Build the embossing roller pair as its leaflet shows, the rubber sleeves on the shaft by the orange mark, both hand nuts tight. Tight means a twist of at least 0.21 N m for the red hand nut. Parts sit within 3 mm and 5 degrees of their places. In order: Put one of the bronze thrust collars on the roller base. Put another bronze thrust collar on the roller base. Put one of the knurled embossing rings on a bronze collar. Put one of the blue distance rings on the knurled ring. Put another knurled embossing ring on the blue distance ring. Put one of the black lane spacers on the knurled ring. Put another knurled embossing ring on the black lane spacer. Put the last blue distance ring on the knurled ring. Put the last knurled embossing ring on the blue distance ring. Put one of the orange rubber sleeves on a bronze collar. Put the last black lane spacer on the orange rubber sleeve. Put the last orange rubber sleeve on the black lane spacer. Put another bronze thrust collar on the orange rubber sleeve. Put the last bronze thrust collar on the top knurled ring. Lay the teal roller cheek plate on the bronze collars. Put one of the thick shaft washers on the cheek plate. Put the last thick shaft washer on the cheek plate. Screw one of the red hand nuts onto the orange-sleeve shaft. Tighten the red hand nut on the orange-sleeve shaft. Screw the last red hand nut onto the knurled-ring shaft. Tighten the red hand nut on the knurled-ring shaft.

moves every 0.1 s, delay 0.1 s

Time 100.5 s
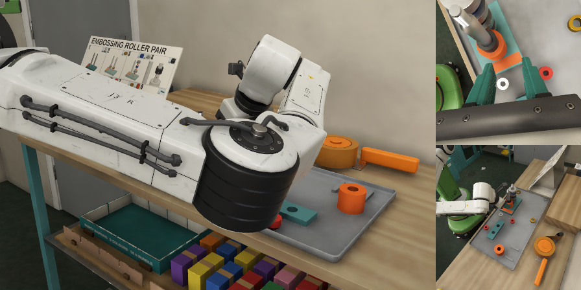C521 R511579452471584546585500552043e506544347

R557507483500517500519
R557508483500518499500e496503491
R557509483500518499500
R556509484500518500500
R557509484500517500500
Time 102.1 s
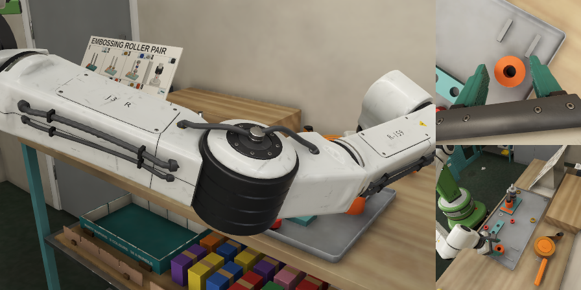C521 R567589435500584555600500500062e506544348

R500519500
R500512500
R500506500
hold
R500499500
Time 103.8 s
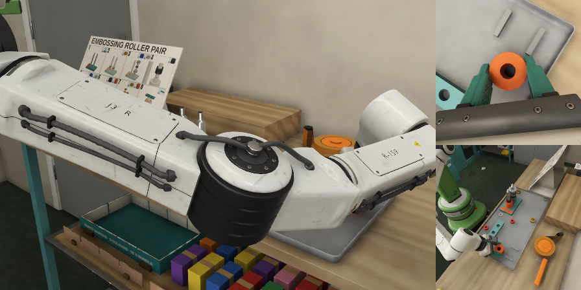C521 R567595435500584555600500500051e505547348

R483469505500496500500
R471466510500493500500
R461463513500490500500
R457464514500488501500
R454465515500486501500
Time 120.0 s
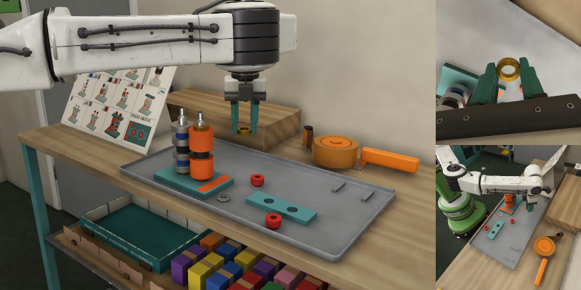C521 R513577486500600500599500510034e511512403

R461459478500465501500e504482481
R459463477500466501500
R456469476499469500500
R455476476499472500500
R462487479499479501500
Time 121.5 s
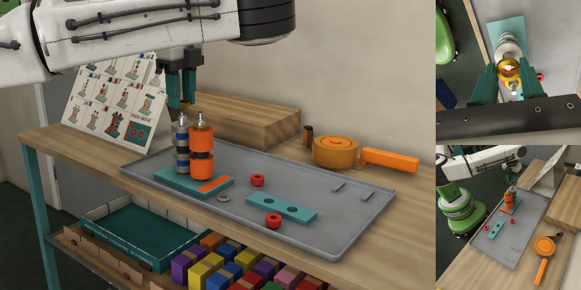C521 R481562470500600500565500576034e513505393

R500517500
R500516500
R499513500
R499509500500500500514
R500504500500500500509
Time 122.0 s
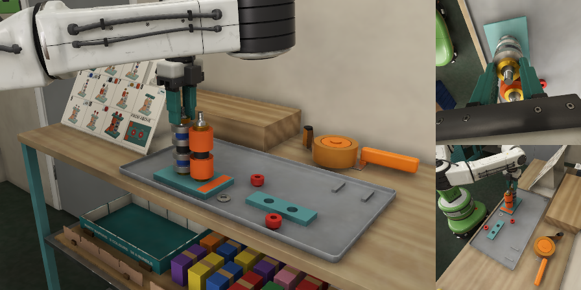C521 R481569470500600500565500576034e513509393

R500501500
hold
hold
hold
hold
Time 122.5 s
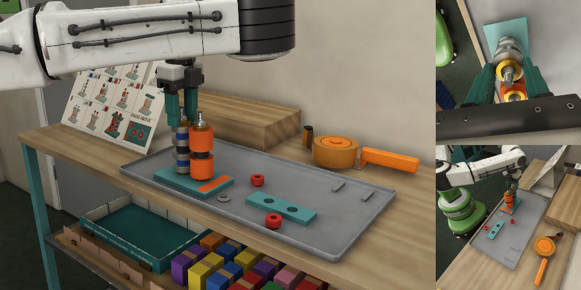C521 R481570470500600500565500576043e513509393

hold
R500487500
R501476499
R508473494
R517479487
R530492478
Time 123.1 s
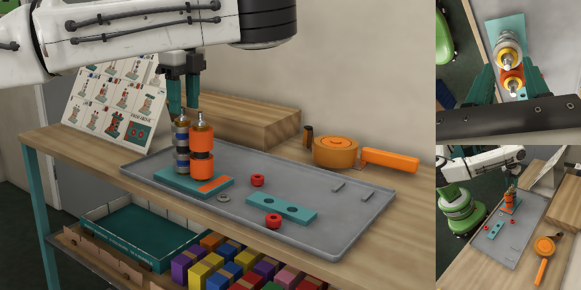C521 R485560467500600500565500576043e513504389

R539506472
R543517469
R542521469500500500512
R542524470
R541527470
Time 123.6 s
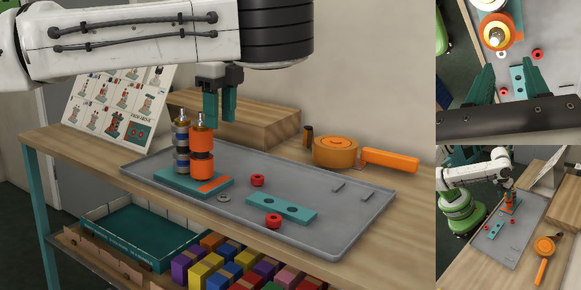C521 R506568451500600500565500576046e514509369

R540529471
R539530471
R539530472
R536531474e496519481
R527527480e496518485
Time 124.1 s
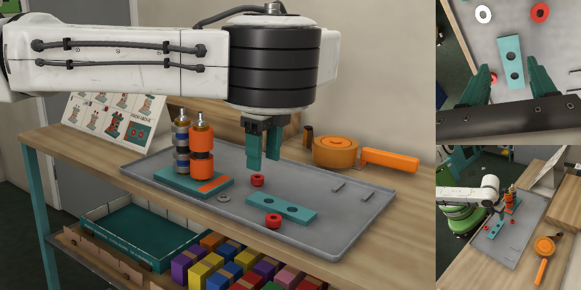C521 R527585436499600500565500576055e512519355

R518520487
R509510494
hold
hold
hold
hold
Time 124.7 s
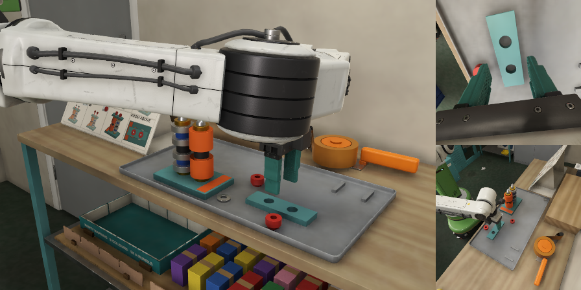C521 R531590432500600500565500576055e512522353

R500500500
R500502500
R500511500
R499521500
R499526500
R500524500
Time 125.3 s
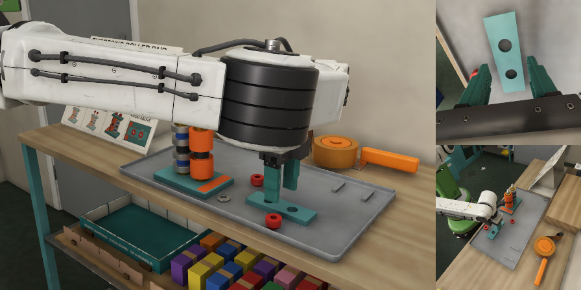C521 R531596432500600500565500576055e511525353

R500517500
R500511500
hold
hold
hold
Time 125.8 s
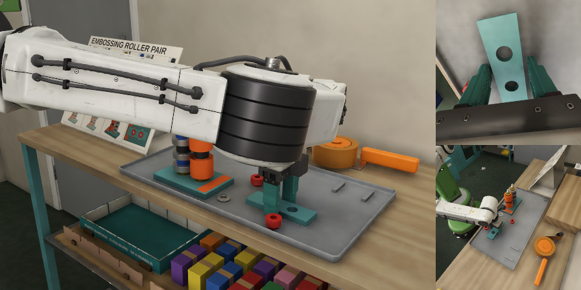C521 R531603432500600500565500576055e511529354

R500500500500500500477
hold
hold
hold
hold
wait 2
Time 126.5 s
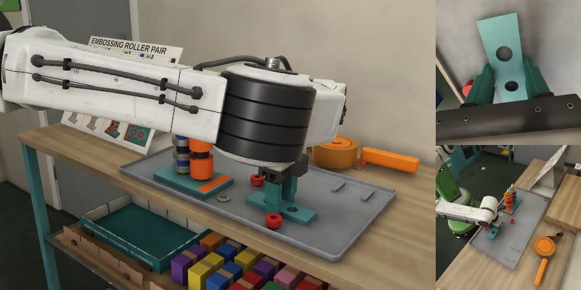C521 R531603432500600500565500576043e511529354

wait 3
R500486500
R499472500
R497455502
R493445505
R488441509
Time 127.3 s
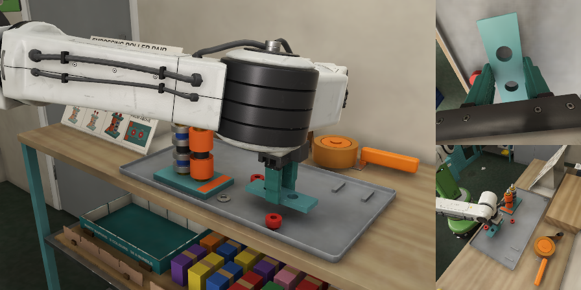C521 R531593433500600500565500576043e511523353

R482444512e502473508
R476449517
R470454521
R464460526
R460467528
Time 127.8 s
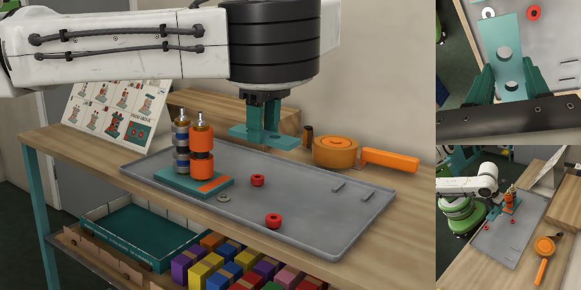C521 R520566440500600500565500576043e513509358

R457475530
R455482532
R453490533
R454495532
R464502525
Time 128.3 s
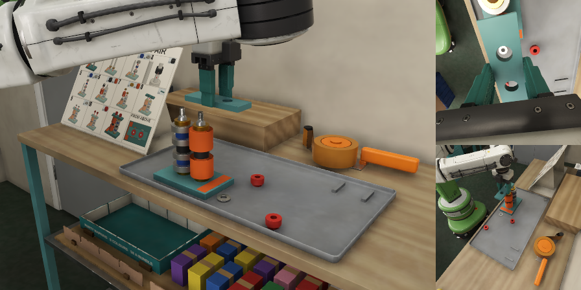C521 R498554457500600500565500576043e514501376

R476506517
R488505508
hold
hold
hold
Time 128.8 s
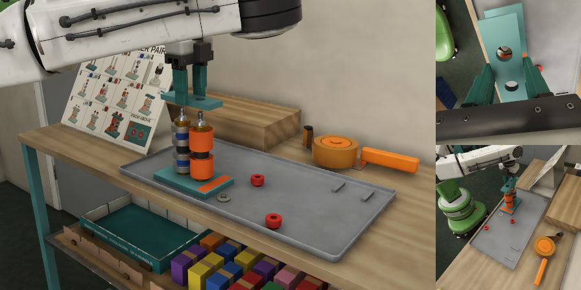C521 R487557465500600500565500576043e513501387

R500507500
R500515500
R500519500
R500517499
R500514499
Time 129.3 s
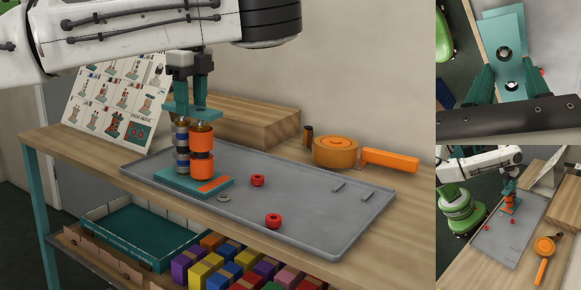C521 R487564465500600500565500576043e514505387

R500510500500500500514
R500505500500500499507
hold
hold
hold
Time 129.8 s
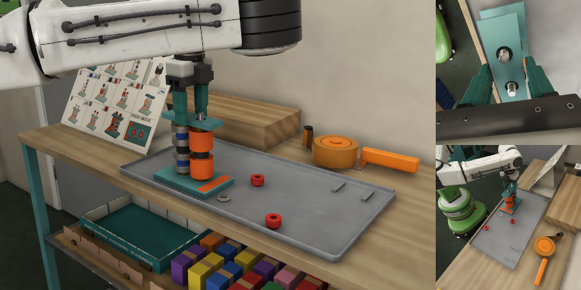C521 R487567465501600500565500576050e514506387

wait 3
R500488500
R501475498500501501500
R505469491500506500500
R511472483500513500495
R520486470500520500500
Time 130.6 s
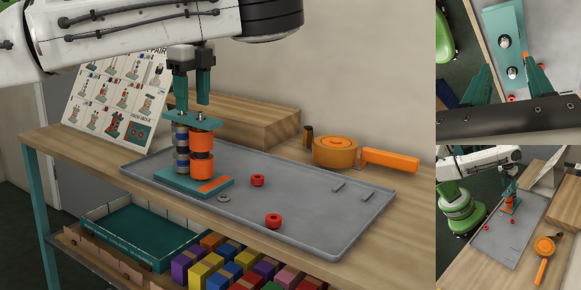C521 R489556461500600500572500570050e513500383

R527502461500525500500
R529518458500529500505
R527529461499531500490
R523539468499532500492e499523465
R517546477500531500500e499526475
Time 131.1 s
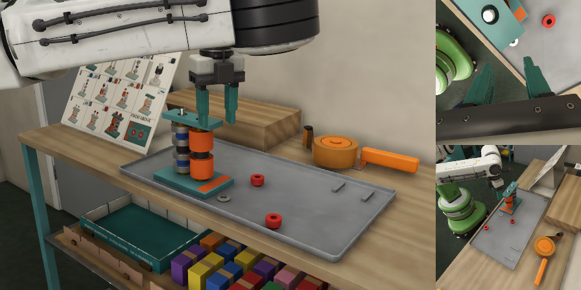C521 R502567442500600500597500524045e513505360

R509551489500529500500e500527490
R503550499500525500500e502529501
R498541506500518500500
R496528508500512500500
R496515506
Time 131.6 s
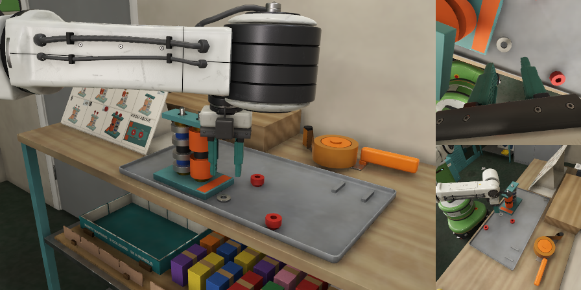C521 R504590441499600500599501484037e513518360

hold
R500499500500500499500
hold
hold
R500511500
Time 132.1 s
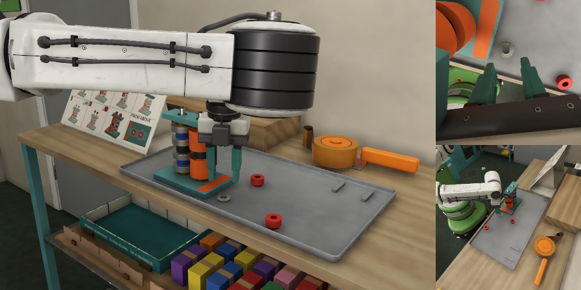C521 R504591441500600500598500483037e513519361

R500523500
R500527500
R500523500
R500517500
R500511500
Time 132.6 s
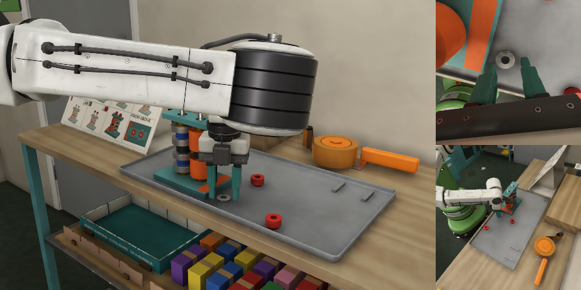C521 R504602441500600500599500483037e513525362

R500505500
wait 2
R499499500500500500480
hold
R500500500
hold
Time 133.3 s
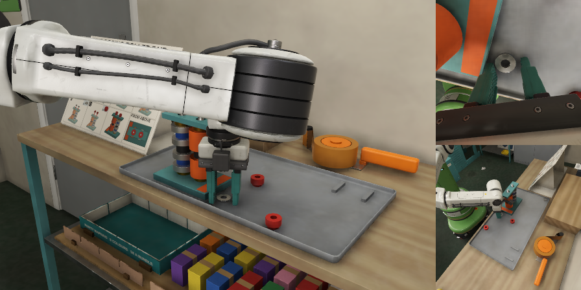C521 R504604441500600500599500483037e513526362

hold
hold
hold
hold
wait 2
R503489494
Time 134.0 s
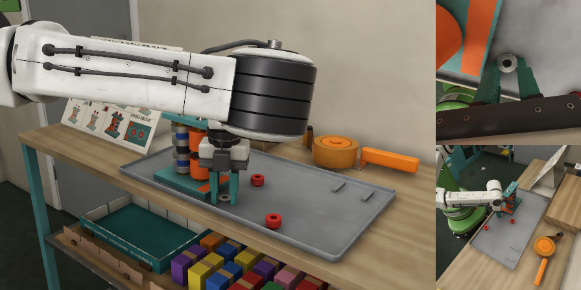C521 R504604441500600500599500483028e513526362

R506477488
R510465482
R511458480
R508452486
R501450495
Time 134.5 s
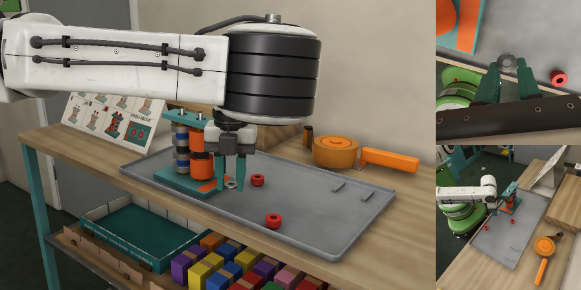C521 R508588434501600500598499483028e512514352

R493448506
R487448514
R480453523
R474460531
R470467537
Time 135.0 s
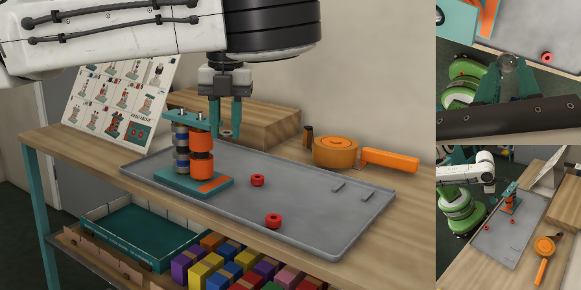C521 R502562441501600500599499483028e512499361

R467474540
R466482542500501501500
R466488542
R472495534
R480500524
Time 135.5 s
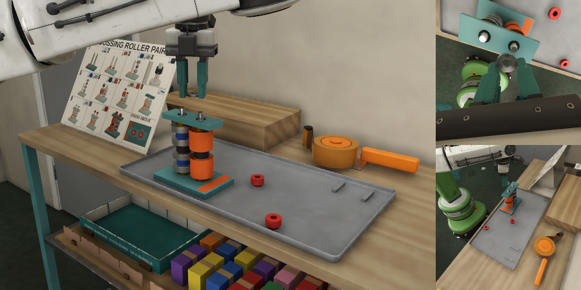C521 R485551462500600499598500482028e512493386

R489501513
hold
R500500500
hold
hold
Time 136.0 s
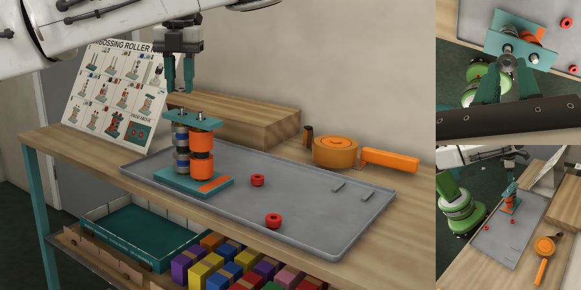C521 R481552467500600500598500482028e511493390

R500511499
R500521500e503516501
R500521500e502514502
R500514500e501508501
R500508500e501504500
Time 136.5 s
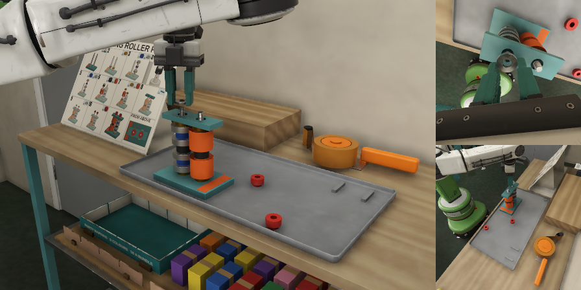C521 R481559467500600500598500482028e512498391

R500506500
R499505500
R499506499
R500506500
R500505500
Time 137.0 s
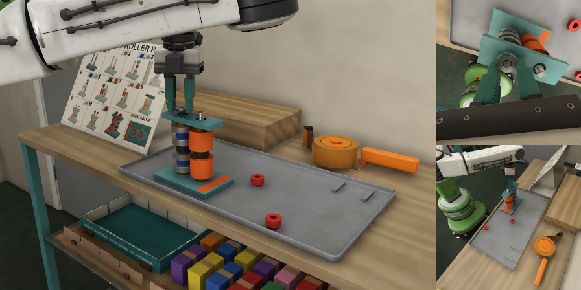C521 R481563467500600500598500482028e512500391

R500505500
R500505500500500499515
R500503500500500499509
hold
hold
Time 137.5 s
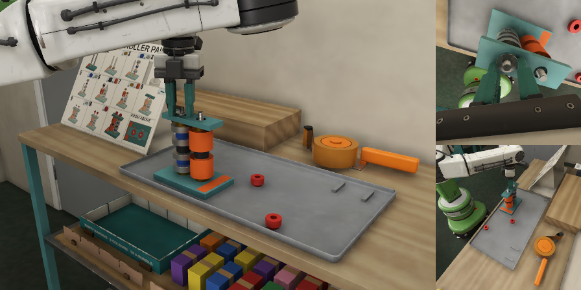C521 R481565467501600500598499482028e512500391

hold
hold
hold
hold
R500488500
R500478502501500500500
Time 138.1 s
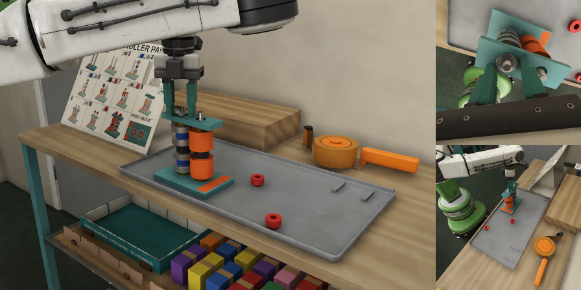C521 R481563467500600500598500482037e512499391

R503482512503502500500
R506495525505505499509
R510509541508509498500
R513519551512513497500
R514526555514515496500
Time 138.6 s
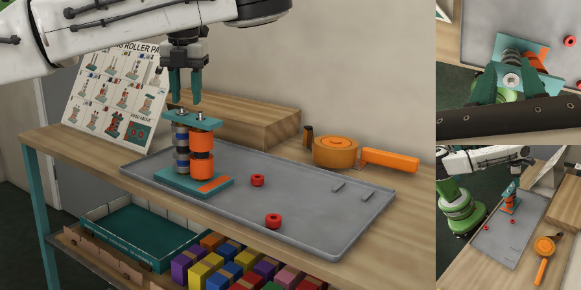C521 R485563483504599511595500470037e511500399

R514529555515516494529
R514531555516517493500
R514533554516517492500
R513534552514516491500
R512534550512514492500
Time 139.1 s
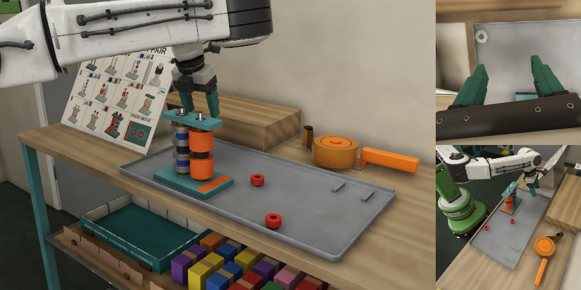C521 R492577509520593531584500446066e508508411

R510529540509510494500
R507522529506507495500
R504511515504504497500
R501504505
hold
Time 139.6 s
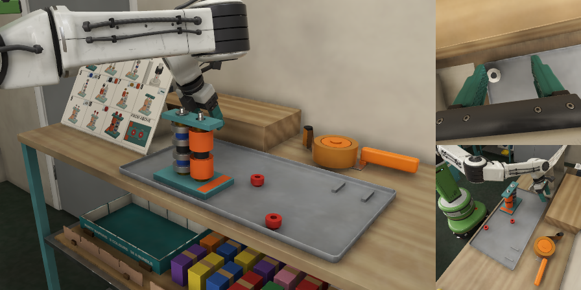C521 R497589524533587537575500434066e501516426

hold
hold
R500508500
R499517500
R499522500
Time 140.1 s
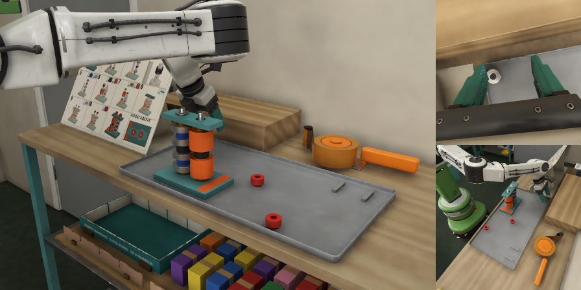C521 R496591524533587538575500434066e501517426

R500521500
R500517500
R500511500
R500507500
R500506500
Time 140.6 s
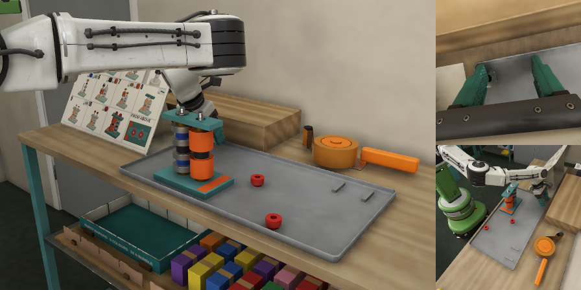C521 R496600525533587538575500434066e500523427

hold
R501501498
R503501496
R506500493
R507500492
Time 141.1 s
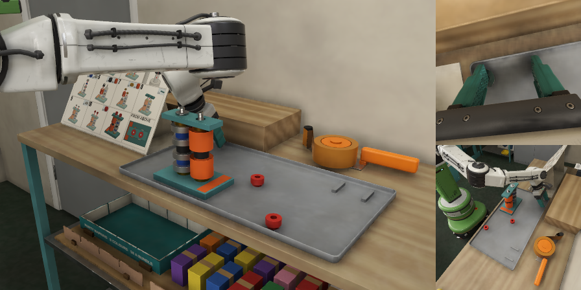C521 R498601523533587538575501434066e501523426

R507500491
R508500491
R508500491
R507500492
R506498493
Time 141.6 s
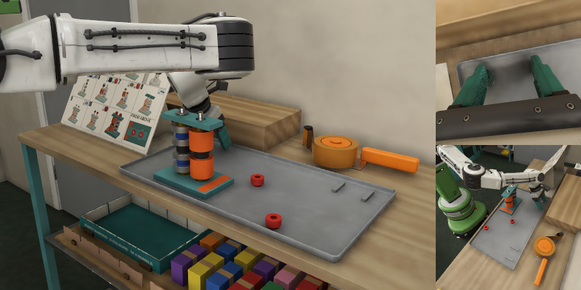C521 R501601519533587538575500434066e503523421

R503492496497500501500
R499485500494499504480
R494482504489499509500
R489484505485500513475
R485486507481499516500
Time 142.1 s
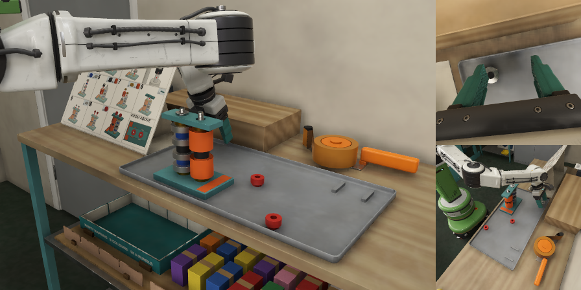C521 R501596518524593528576500435066e503521423

R484488508480499516500
R484491507484499514500
R486494505489500510500
R493497503494500505500
hold
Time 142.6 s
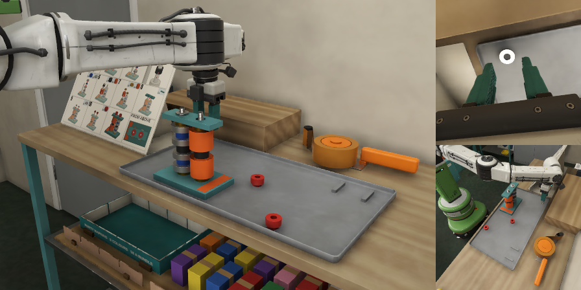C521 R493591522500600500577501436041e490522440

hold
hold
hold
R500511499
R500522499
R499527499
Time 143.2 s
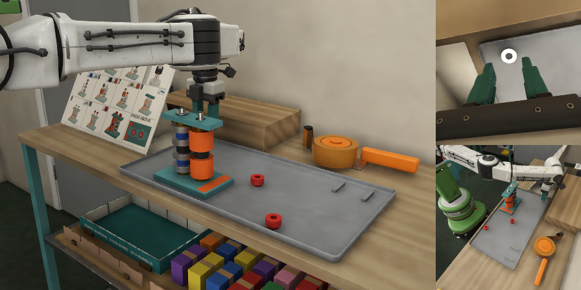C521 R493594522500600500577500436041e489525440

R499523500
R500518500
R501511500
R500505500
hold
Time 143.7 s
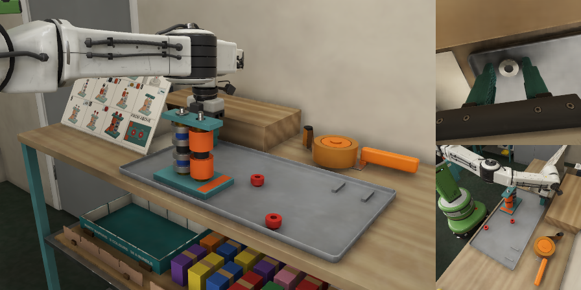C521 R493603522500600500577500436041e488529441

hold
R500500500500500500477
hold
hold
hold
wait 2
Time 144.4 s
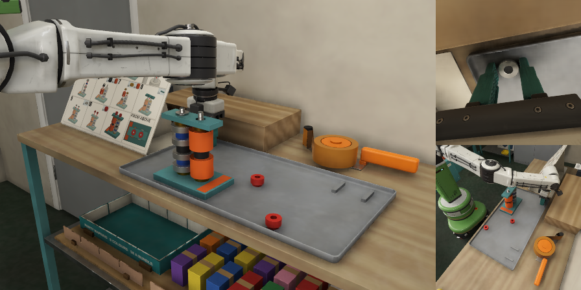C521 R493604522500600500577500436029e488529441

hold
hold
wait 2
R500490499
R500479495
R500468484
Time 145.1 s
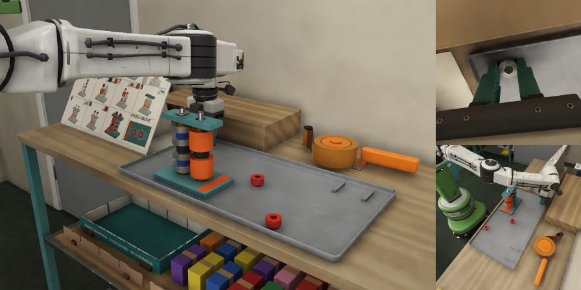C521 R493601522500600500577500436028e489527440

R500463473
R500460464
R499459459
R499460457
R500461456
